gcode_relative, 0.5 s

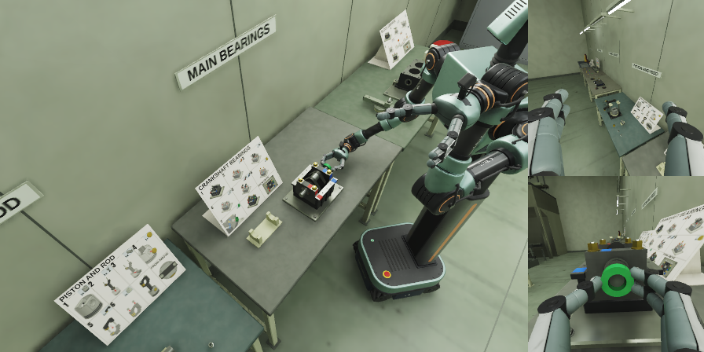R 476 -237 115, 76 65 0, 65 -76 0, 37, tips 0 -27 145, 12 27 146, -12 27 146. L 556 349 878, 95 25 -17, 25 -97 -6, 126, tips 0 75 145, 12 -74 147, -12 -74 147. Base. Camera 879 761 1315, -4 -64 -77, -99 15 -7

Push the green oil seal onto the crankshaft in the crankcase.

T1 G91 G1 X8.7 Y8.0 Z0.0 A0.0 B0.0 C0.0 S21.9
T2 G91 G1 X0.3 Y0.2 Z-0.2
